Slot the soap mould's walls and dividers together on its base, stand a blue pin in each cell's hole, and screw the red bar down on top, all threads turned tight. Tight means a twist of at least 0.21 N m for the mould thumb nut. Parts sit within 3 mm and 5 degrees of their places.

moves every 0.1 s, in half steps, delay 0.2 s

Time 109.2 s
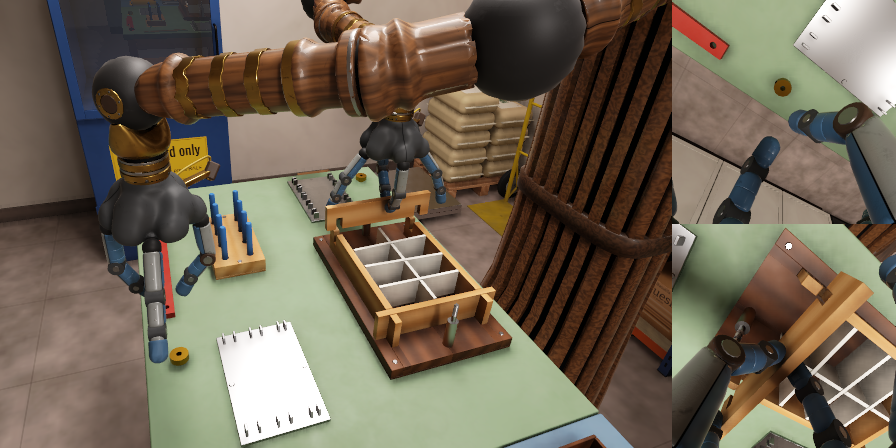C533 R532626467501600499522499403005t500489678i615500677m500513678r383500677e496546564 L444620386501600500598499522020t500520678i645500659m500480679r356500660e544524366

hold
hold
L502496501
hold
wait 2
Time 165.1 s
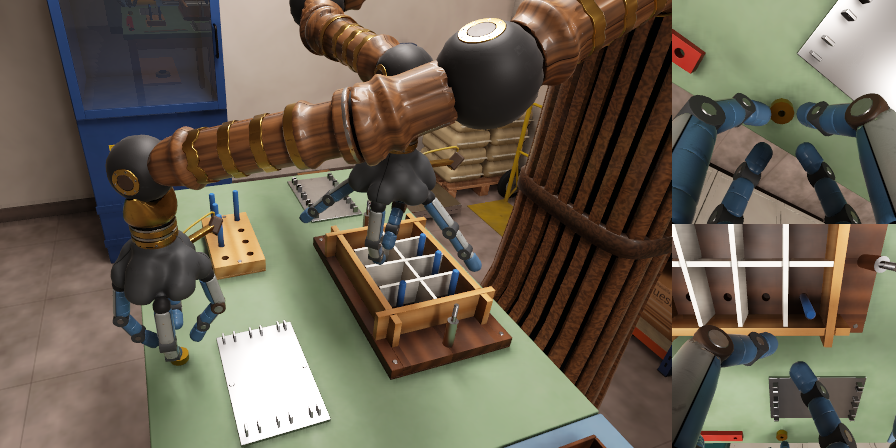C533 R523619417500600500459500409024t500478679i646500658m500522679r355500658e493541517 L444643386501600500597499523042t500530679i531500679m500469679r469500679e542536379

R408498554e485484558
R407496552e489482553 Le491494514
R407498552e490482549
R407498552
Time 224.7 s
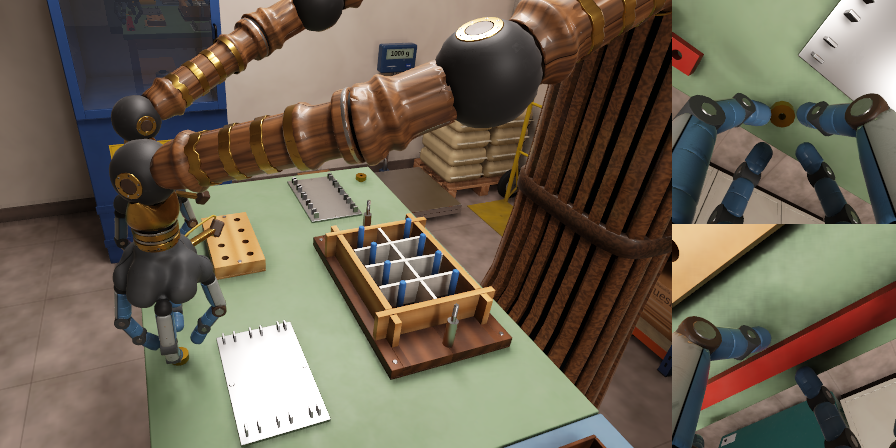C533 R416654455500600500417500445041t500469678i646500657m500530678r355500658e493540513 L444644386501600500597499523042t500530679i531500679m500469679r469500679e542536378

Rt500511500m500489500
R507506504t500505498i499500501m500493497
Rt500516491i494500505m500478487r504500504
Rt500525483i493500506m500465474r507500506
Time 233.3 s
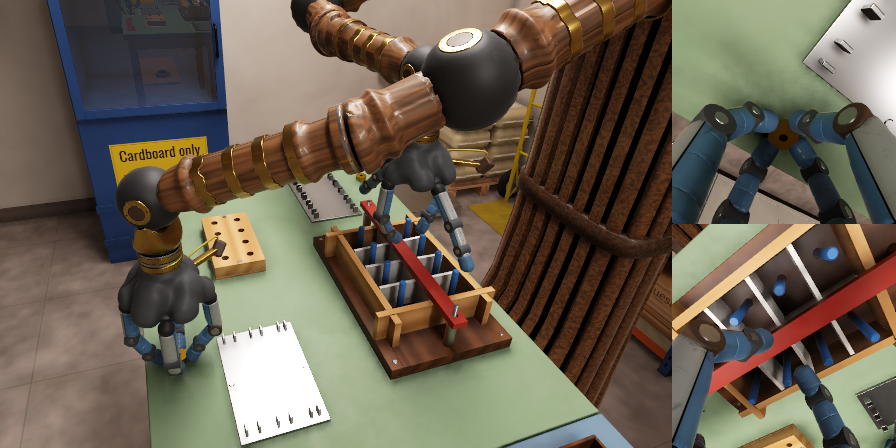C533 R538623436503600500415502448036t500472679i644500659m500528679r355500659e493545529 L444654386500600500598500522022t500520679i521500679m500478679r479500678e540540386

hold
hold
Lt500487493
Li481501489m501519489r518499490
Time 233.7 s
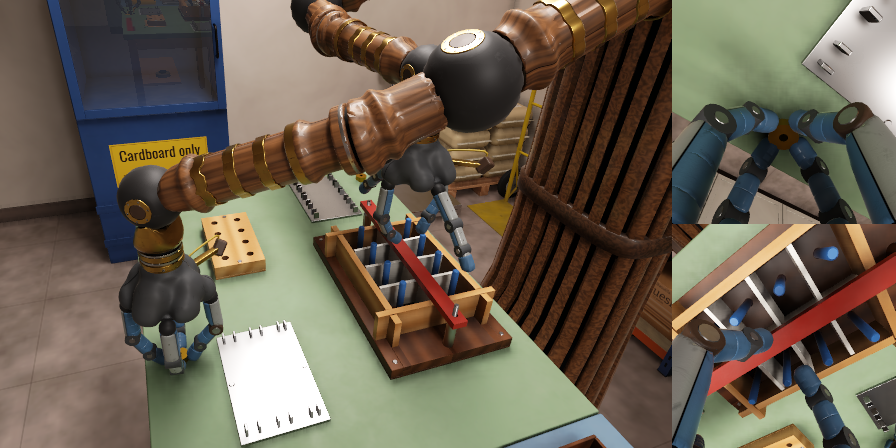C533 R538623436503600500415502448037t500472679i645500658m500528679r355500658e493545529 L444653386500600500598500522022t500520679i521500679m500479679r479500678e541540385

R501488508500498500500 L506492502
R500470521499494502500 L506488502
R497464544499492502500 L504482501
R494474573500490500500e486476567 L504474501
R490486593502488501500e486474588 L509464502
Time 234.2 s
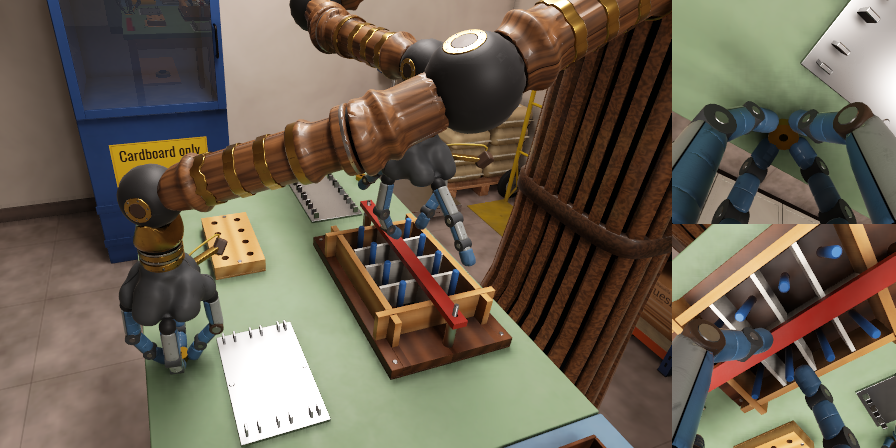C533 R538620438502600500416502446037t500472679i645500657m500528679r355500658e492544531 L444653386500600500597500522022t500520679i521500679m500479679r479500678e541540384

R488492602502488501500e493474599 L520454504
R490496599501488498500e499474601 L539454504
R492496590501490498500e501472592 L559462505t500484492i478501488m501523487r521500488e541490430
R493498586502490501500e505470585 L574470505t500483490i475501485m501525485r524500486e549494426
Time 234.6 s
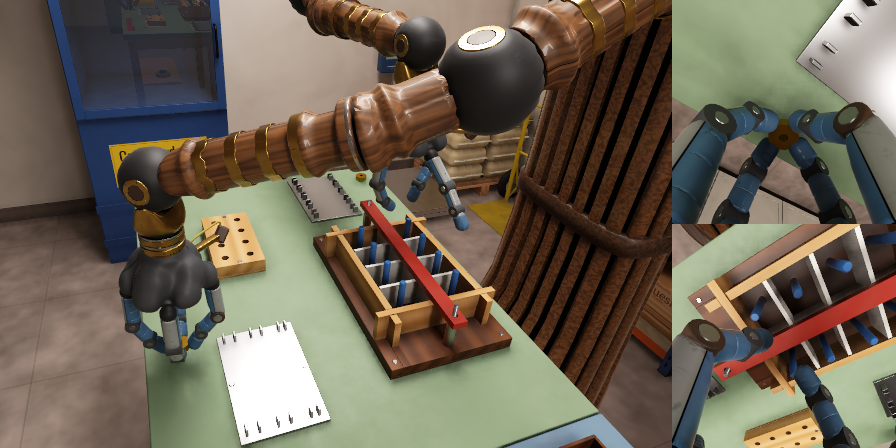C533 R536616456501600499421501439037t500472679i646500657m500528679r355500658e490539549 L446646386500600499598500522022t500520679i521500679m500479679r479500678e544537376

R490498590502488501500e510464591 L587474505t500481489i473501483m501528483r526500484e559500427
R489498598503488500500e516456599 L599476507m501527483e566504430
R489496603503488500500e522450605 L602476509i474501484r525500485e567502436
R490496606502488501500e528444604 L603476511t500482490m501526484e566502443
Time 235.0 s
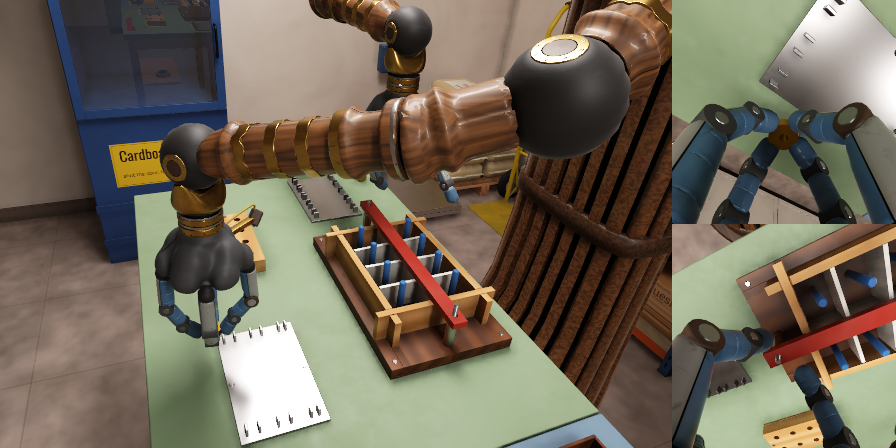C533 R533616476501600499426500432037t500472679i645500657m500528679r355500658e491532571 L461639387499600499598501522022t500520679i521500679m500479678r479500678e557536357

R490496606502488501500e533440604 L603476511503500497500e566502449
R489496603501488498500e542434600 L602476509e564500455
R489496600501488498500e547430597 L601478507e563498459
R488498602502488501500e552426591 L601478507e563498462
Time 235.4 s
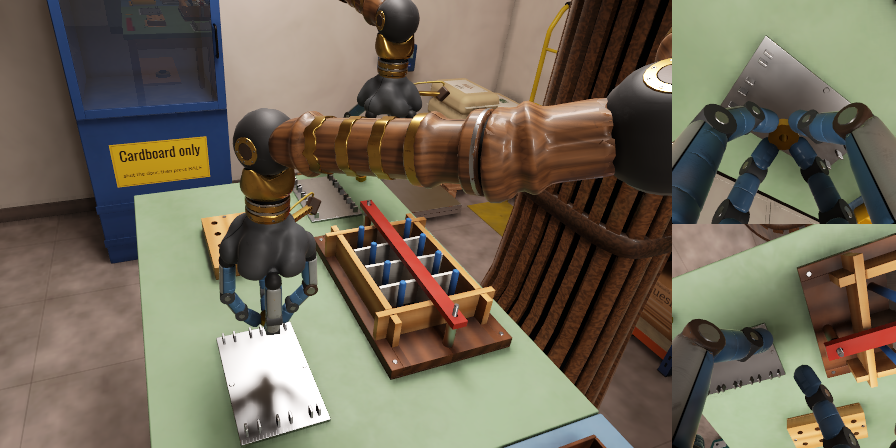C533 R530615499500600499433500426037t500472679i645500657m500528679r354500658e498520595 L483633390499600499598501522022t500520679i521500679m500479678r479500678e573536342

R489496603502488501500 L603478508e564496465
R489496603500488500500 L603478508i475501485r524499486e564494467
R491496602500488500500 L603476508e564494470
R489498600502488501500 L603476508e564494473
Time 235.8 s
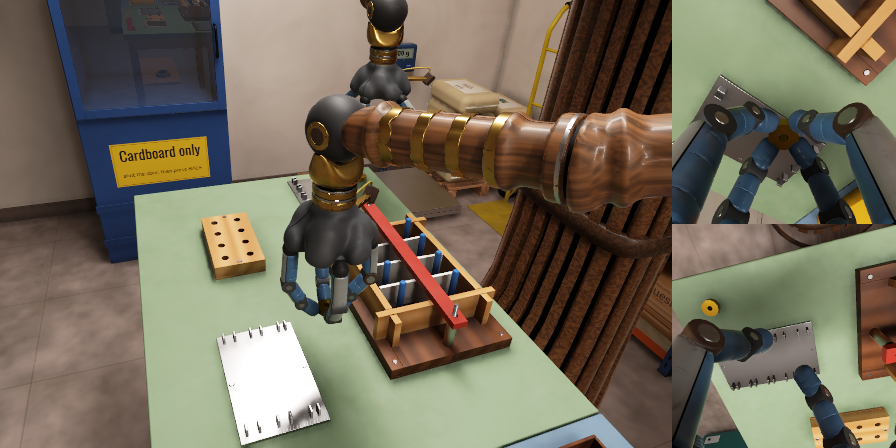C533 R527614522500600500441500419037t500472679i646500657m500528679r354500658e510504617 L505629391499600500598501522022t500520679i521500679m500479678r479500678e589535333

R490504593502488501500 L601478507e565492476
R491512579500490500500e563466543 L600478508e565490479
R495524553500494500500e557514538 L600478508e566490480
R498530527502496501500e530532520 L600480508e567488483
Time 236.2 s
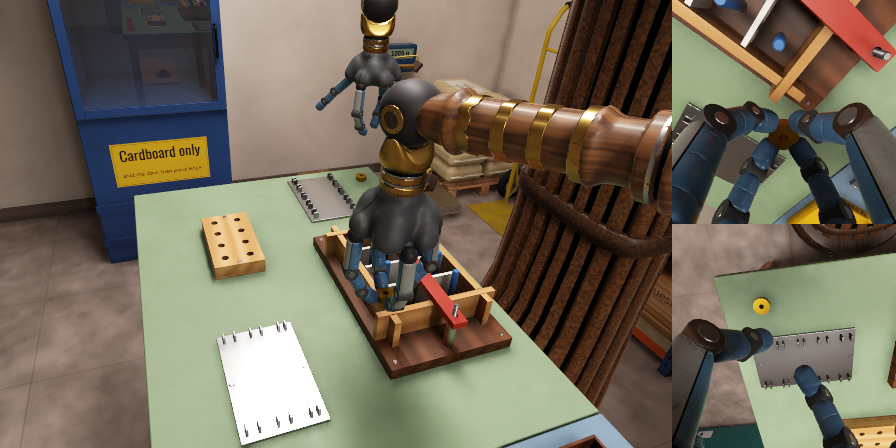C533 R525615544500600499449499414037t500472679i646500657m500528679r354500658e526487631 L527623393499600500598501522022t500520679i521500679m500479678r479500678e605533326

R501520508e505522504 L589492506e560492488
R502506501e497508497 L571506505m502525485r524500486e548498493
Re494504495 L546518502
L521522500t500485491i479501487m502522487r520500488
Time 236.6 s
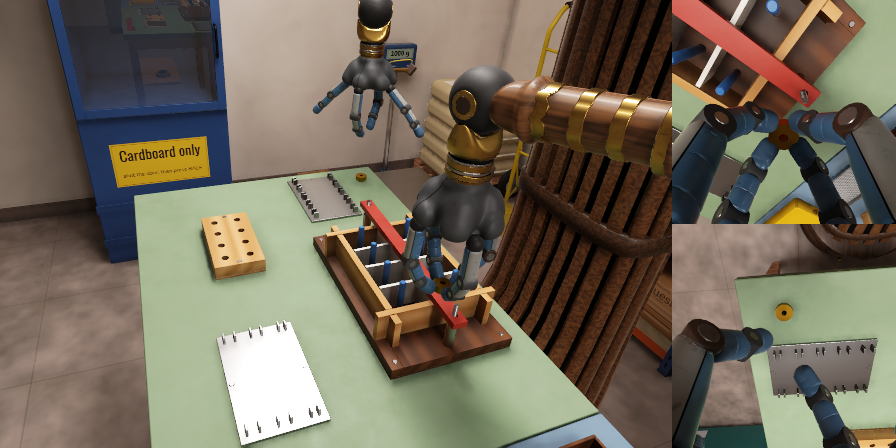C533 R524620551500600499452499412037t500472679i646500657m500528679r354500658e534490636 L548620395499600500597501522022t500520679i521500679m500479678r479500678e621531322

L507516501t500487493i481501490m502520489r518500490
Li482501490m501518490r516500491
Lm501519490r517500491
hold
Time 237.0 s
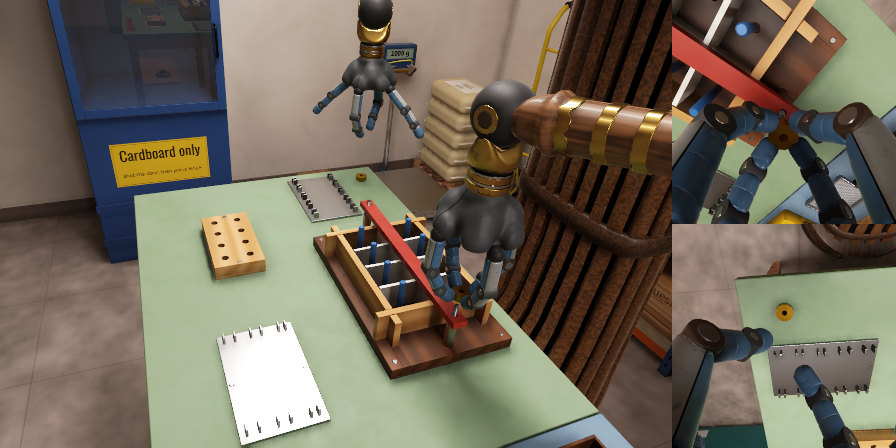C533 R524620551500600500452500412037t500472679i646500657m500528679r354500658e534490636 L554624395500600500598500522022t500520679i521500679m500479678r479500678e625533322

hold
hold
L501500498
L500502497
hold
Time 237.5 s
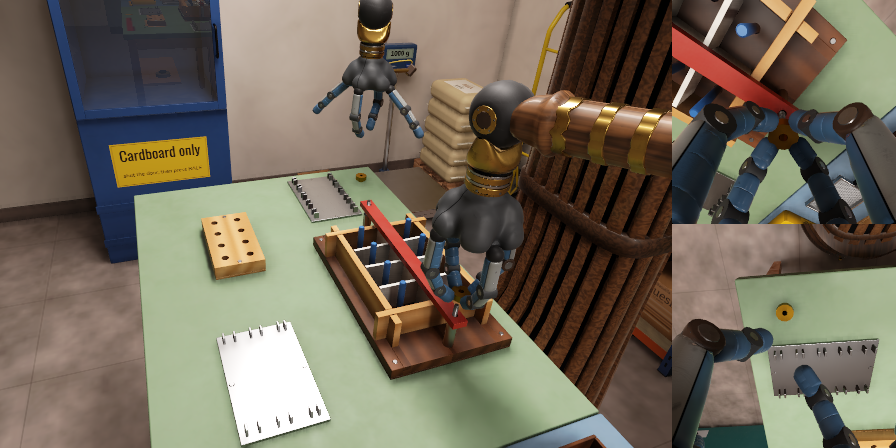C533 R524620551500600500452500412037t500472679i646500657m500528679r354500658e534490636 L554624396500600500598500522022t500520679i521500679m500479679r479500678e625533322

hold
L502504501
L503510503500498500500
L503510503
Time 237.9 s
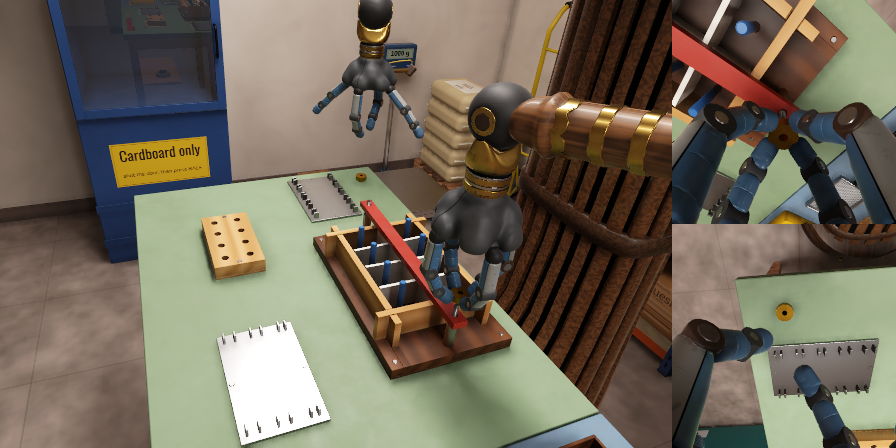C533 R524620551500600500452500412037t500472679i646500657m500528679r354500658e534490636 L554624395500600500598500522022t500520679i521500679m500479679r479500678e625533322

L503508500
L503506500
L503506500
hold
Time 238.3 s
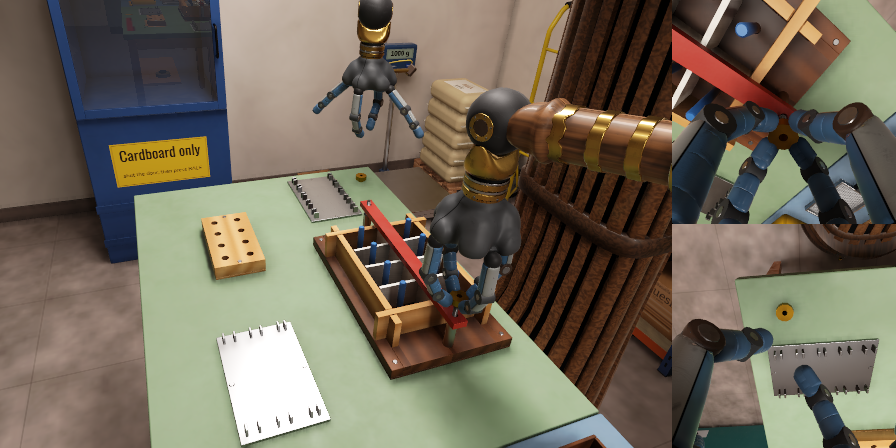C533 R524620551500600500452500412037t500472679i646500657m500528679r354500658e534490636 L554626396501600500597499523022t500520679i521500679m500479679r479500678e625534323

hold
hold
Rt500496501i499500501m500504501r501500501
Rt500476507i491500508m500524506r510500508
Rt500447507i478500515m500553506r522500515
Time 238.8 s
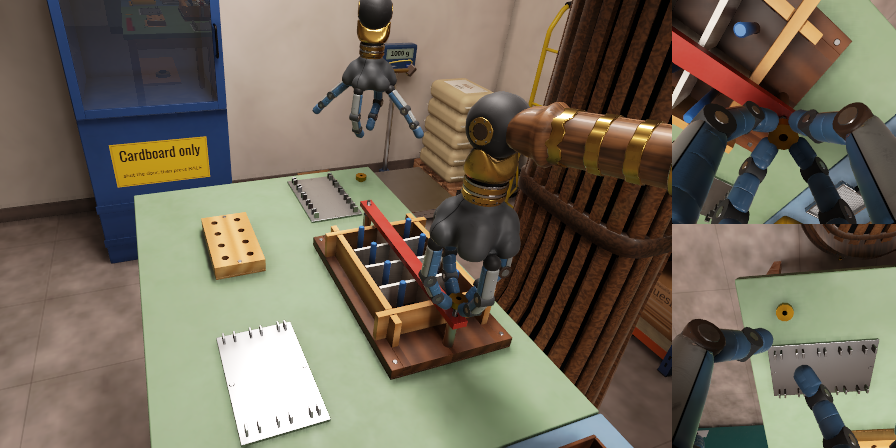C533 R524620551500600500452500412037t500472679i646500657m500528679r354500658e534490636 L554627396500600500597500523022t500520679i521500679m500479679r479500678e625535323

Rt500435502i469500519m500570500r531500518
Rt500446494i472500514m500560494r527500514 Li482501490r516501491
Rt500466492i483500508
Rt500483494
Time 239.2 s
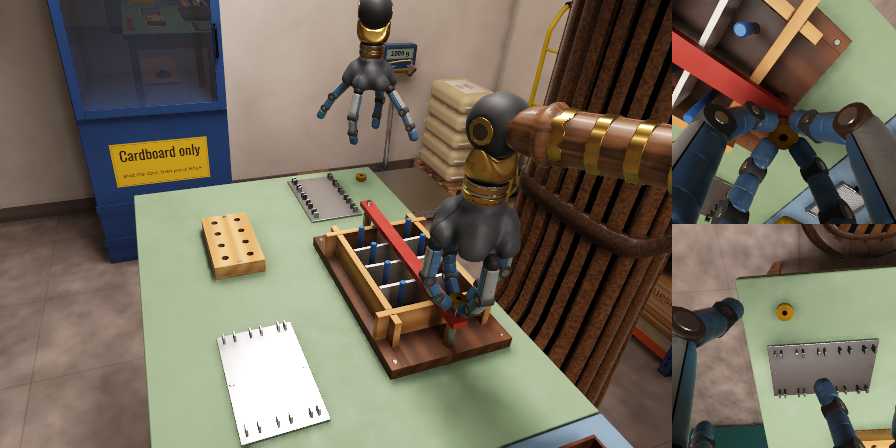C533 R524620551500600500452500412131t500423687i627500671m500574686r374500671e534490636 L554627396500600500597500523022t500520679i521500679m500479679r479500678e625535323

hold
hold
Rt500501500
R503498500t500513501i494500500m500495500r506500500 L503504500
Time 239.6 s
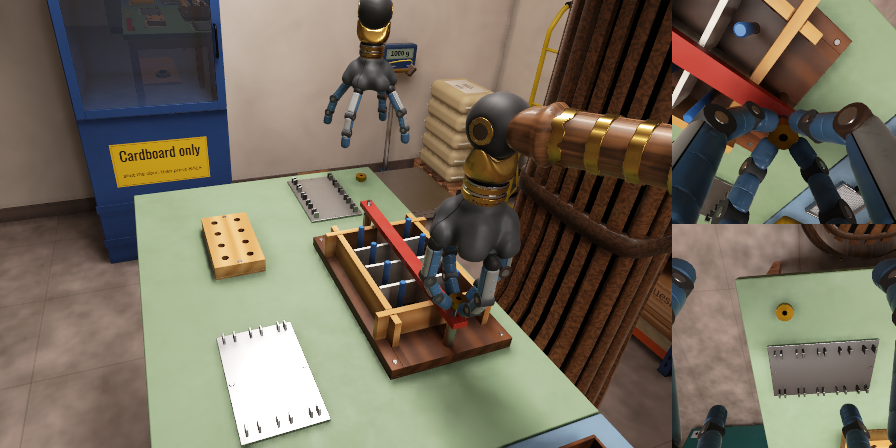C533 R524620551500600500452500412196t500389679i610500679m500609679r390500679e534490636 L554627396500600500597500523022t500520679i521500679m500479679r479500678e625535323

R503496500t500514501i489500500m500489500r511500500 L503510500
Rt500512500i489500500m500489500r511500500 L503514500
R503496500t500507500i489500500m500489500r511500500 L503514500
R503496500t500505500i489500500m500489500r511500500 L503510500
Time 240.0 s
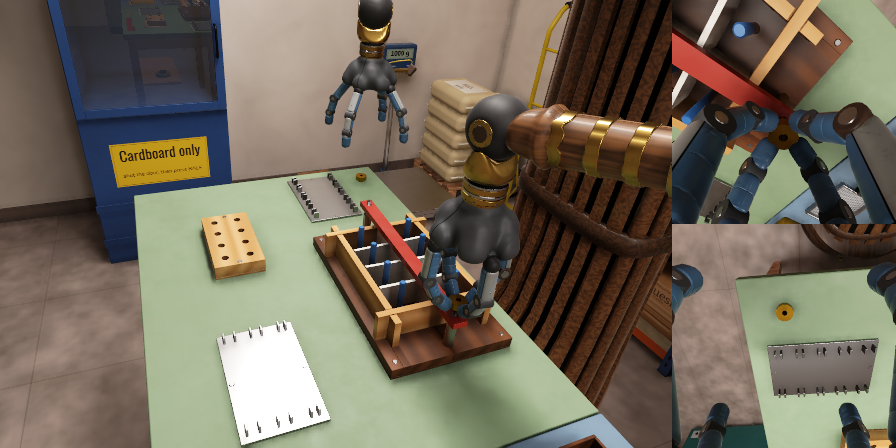C533 R524620551500600500452500412185t500399679i604500679m500604679r396500679e534489636 L554628396500600500597500523022t500520679i521500679m500479679r479500678e625535323

Rt500504500i489500500m500489500r511500500
Rt500505500i489500500m500489500r511500500
Rt500506500i489500500m500489500r511500500 Li481501490m500520488r517501491
Rt500507500i489500500m500489500r511500500 Lt500485492i478501488m500523486r520501489
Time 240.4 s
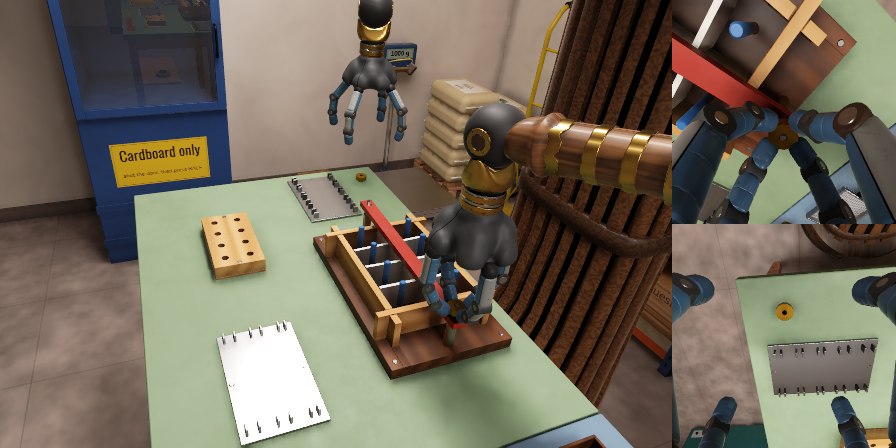C533 R524619551500600500452500412163t500407679i590500679m500590679r410500679e534489636 L554631396500600500597500523022t500520679i521500679m500478679r479500678e625536324

Rt500508500i489500500m500489500r511500500 Lt500483490i476501486m500525484r522501487
Rt500509500i489500500m500489500r511500500 Li475500485m500526484r523501486
Rt500509500i489500500m500489500r512500500
Rt500509500i488500500m500488500r512500500 Lt500482490
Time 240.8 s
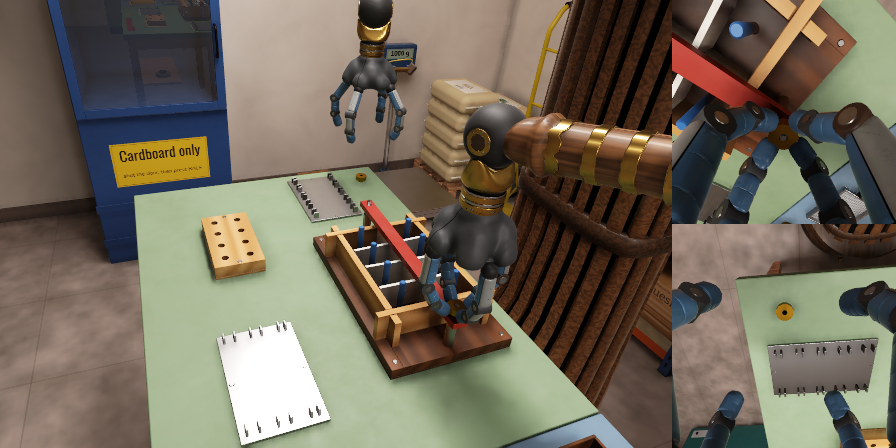C533 R524619551500600500452500412142t500415679i577500679m500577679r423500679e534489636 L554631396500600500597500523022t500520679i521500679m500479679r479500678e625536324

Rt500509500i488500500m500488500r512500500 Li474501485m501527484r524501486
Rt500509500i488500500m500488500r512500500 Li474501484m501527483
Rt500511500i487500500m500487500r512500500
Rt500512500i487500500m500487500r513500500
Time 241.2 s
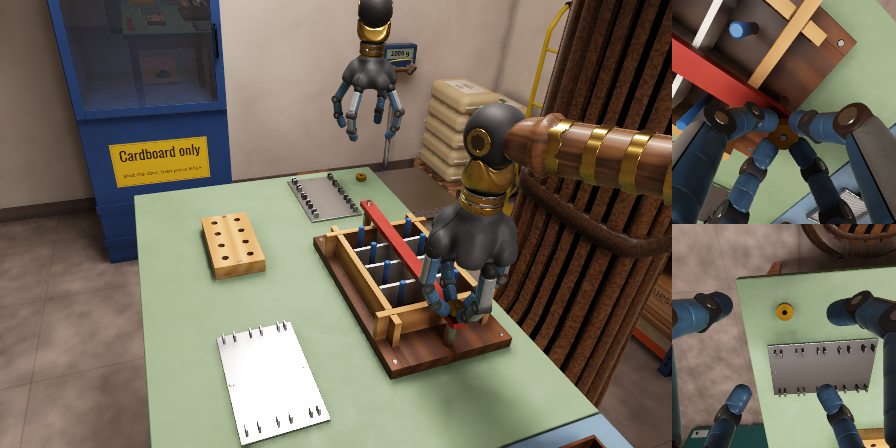C533 R524619551500600500452500412117t500427679i563500679m500563679r437500679e534489636 L554631396500600500597500523022t500520679i521500679m500479678r480500678e625536324

Rt500512500i487500500m500487500r513500500 Li475501485
Rt500513500i487500500m500487500r513500500
Rt500513500i487500500m500487500r513500500
Rt500513499i486500499m500487499r513500499
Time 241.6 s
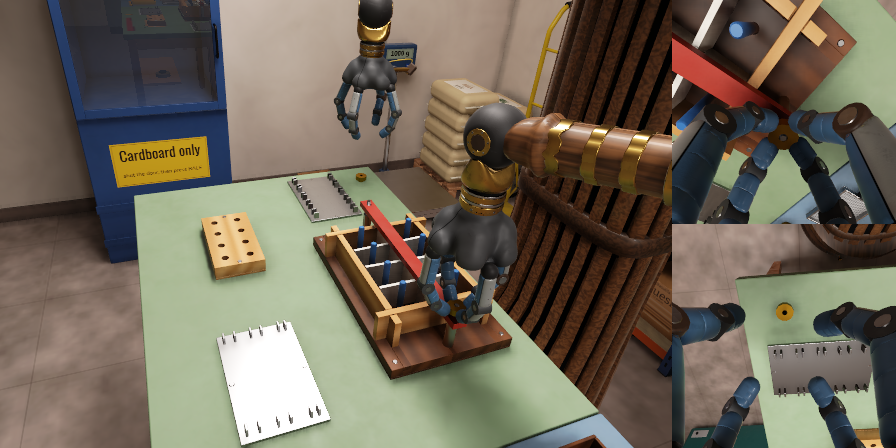C533 R524619551500600500452500412088t500441679i548500679m500548679r451500679e534489636 L554631396500600500597500523022t500520679i521500679m500479678r480500678e625536324

Rt500513499i493500499m500493499r506500499
Rt500513500i494500500m500494500r506500500
Rt500511500i497500500r504500500
Rt500502499i494500498m500494498r506500498
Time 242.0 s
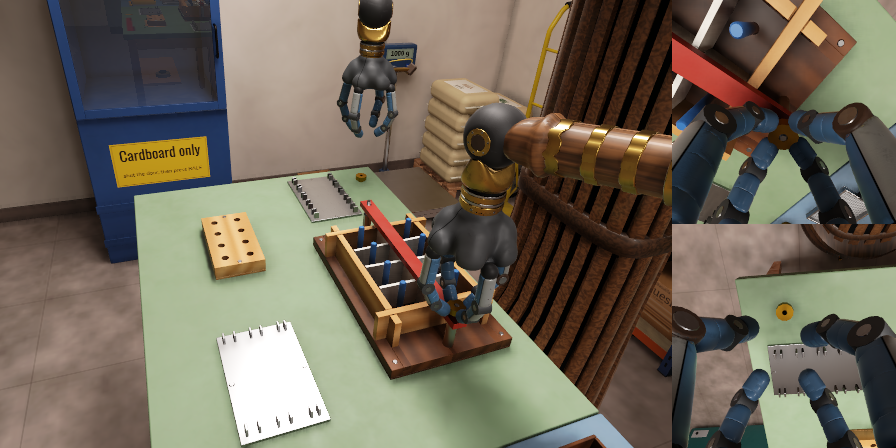C533 R524619551500600500452500412058t500457679i534500679m500534679r465500679e534489636 L554631396500600500597500523022t500520679i521500679m500479678r480500678e625536324

Rt500511495i480500491m500480491r520500491
R503510500t500501500i499500500m500498500r501500500
R503530500t500509497i491500496m500490496r509500496
R503550500t500513494i485500491m500485491r515500491
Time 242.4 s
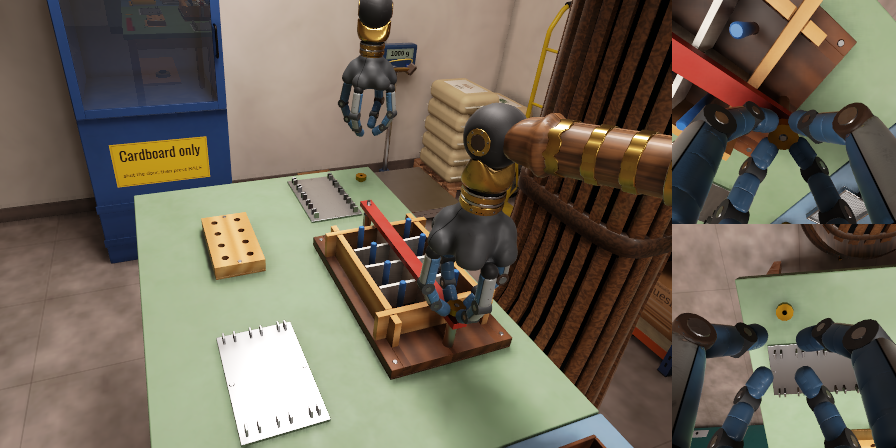C533 R524619551500600500452500412040t500467677i526500677m500526677r473500676e534489636 L554631396500600500597500523022t500520679i521500679m500479678r480500678e625536324

R503564500t500497501i506500502m500507502r494500502
R503570500t500494504i513500506m500513506r488500506 Lm500526484r523501487
R503568500t500491506m500517508
R503558500e505556494
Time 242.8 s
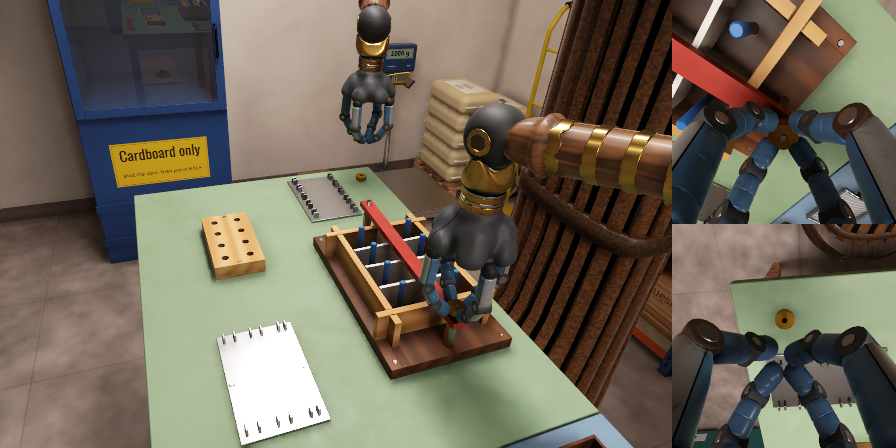C533 R524630551500600500452500412016t500478673i514500671m500514671r486500670e534499636 L554631396500600500597500523022t500520679i521500679m500479678r480500678e625536324

R503546500500500500500e522556502
R501528498e528546507
R503510500e516524503
Re503506500
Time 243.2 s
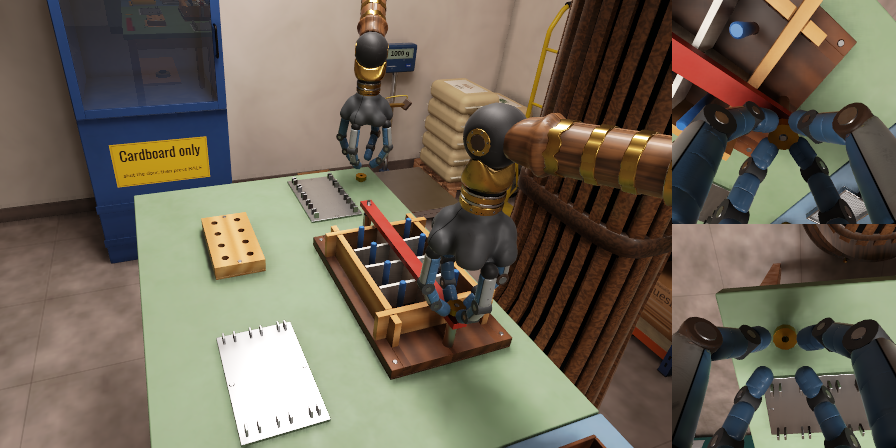C533 R524643551500600500452500412041t500469679i530500679m500530679r470500679e536512635 L554631396500600500597500523022t500520679i521500679m500479678r480500678e625536324

hold
hold
R501510498
R500524497500498500500
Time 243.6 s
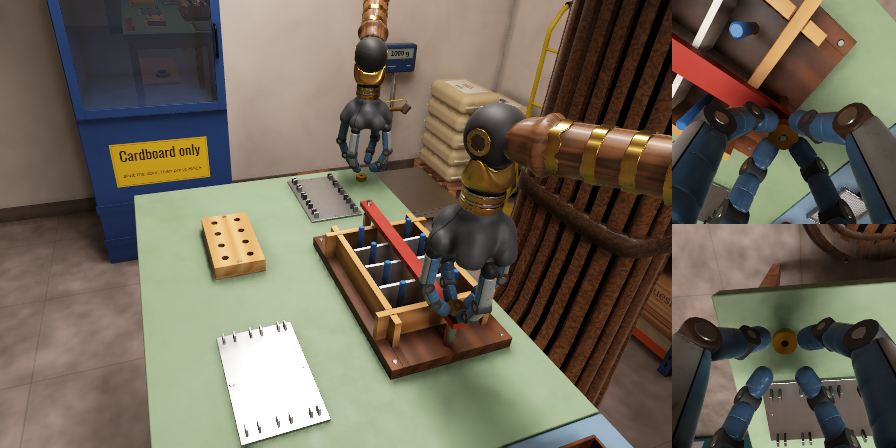C533 R524645551500600500452500412042t500469679i530500679m500530679r470500679e539515636 L554631396500600500597500523022t500520679i521500679m500479679r480500678e625536324

R501530498
R501528498
R503522500
R502518501t500503500i497500500m500498500r502500500
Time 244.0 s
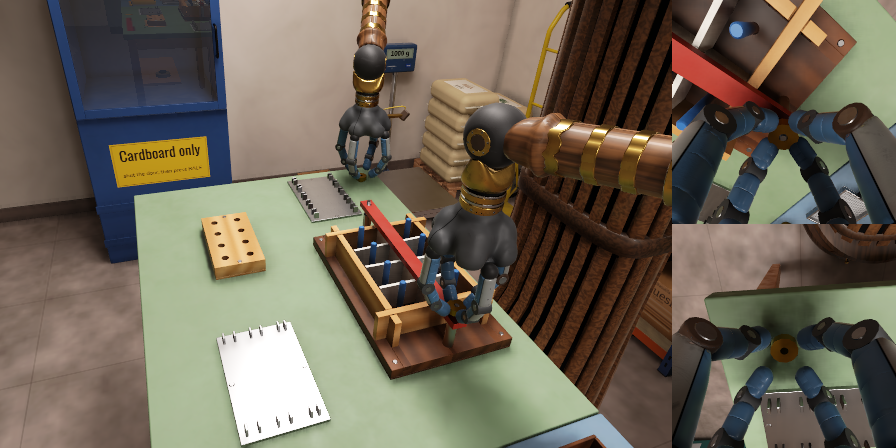C533 R524650551501600500453500412042t500469679i530500679m500530679r470500679e538518635 L554631396500600500597500523022t500520679i521500679m500479678r480500678e625536324

R503512500t500509500i492500500m500492500r508500500
Rt500507500i494500500m500494500r506500500
R503500500t500509495i487500494m500487494r513500494
Rt500519489i472500484m500472484r528500484
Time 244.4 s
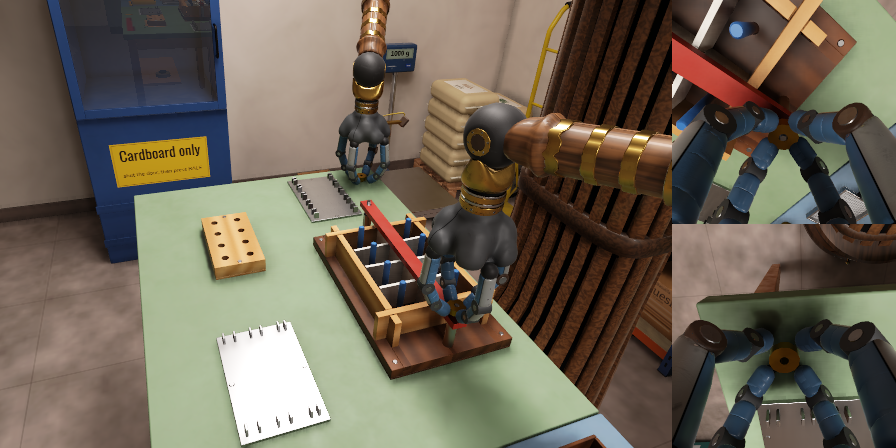C533 R524654551500600500453500412033t500475679i527500679m500527679r474500679e538521634 L554631396500600500597500523022t500520679i521500679m500479679r480500678e625536324

Rt500528482i460500472m500460472r540500472 Lt500483490i476501486r522501487
Rt500529482i459500470m500460471r540500471
Rr539499471
Ri460502470m498461472r538498472
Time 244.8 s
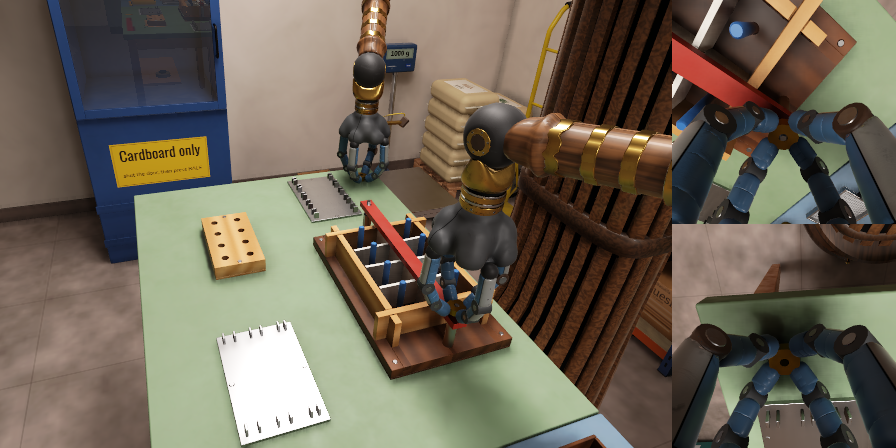C533 R524654551500600500453500412021t500480677i521499677m501520676r480501676e539521634 L554631396500600500597500523022t500520679i521500679m500479679r480500678e625536324

Rm496461471
R503494500
R503488500
R501480498
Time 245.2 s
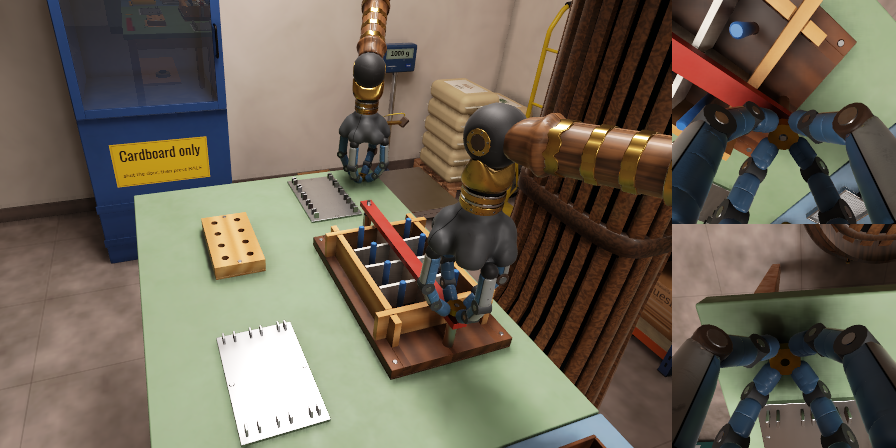C533 R524654551500600500453500412021t500480677i521499677m502521676r481502676e539521634 L554631396500600500597500523022t500520679i521500679m500479678r479500678e625536324

R501472498
R503460490i459503469r538496472
R502452478
R500452450
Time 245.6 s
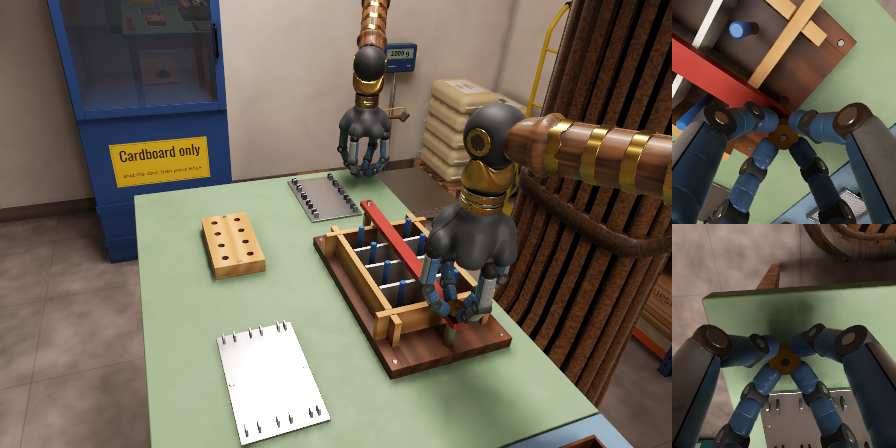C533 R523649551500600500453500412021t500480677i521499677m502520676r481502676e538519634 L554631396500600500597500523022t500520679i521500679m500479678r479500678e625536324

R502458423
R502462408
R501466405
R503468403
